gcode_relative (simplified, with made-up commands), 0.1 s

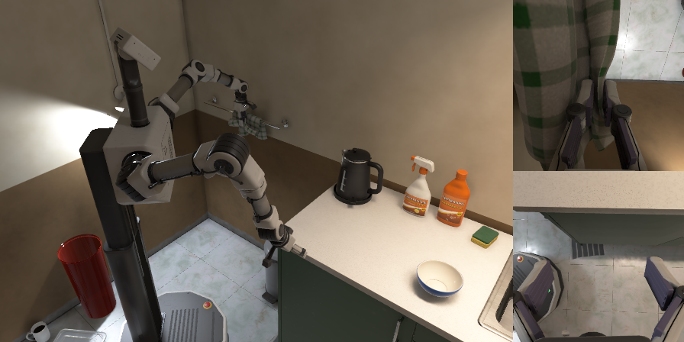R 569 -273 126, 38 43 -82, 75 -66 0, 96. L 424 763 140, 0 0 -100, -71 -70 0, 10. Camera 414 -1326 1128, 3 85 -53, 100 -6 -3

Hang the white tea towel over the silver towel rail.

T2 G91 G1 X0.0 Y0.0 Z0.0 A0.0 B0.0 C0.0 S28.8
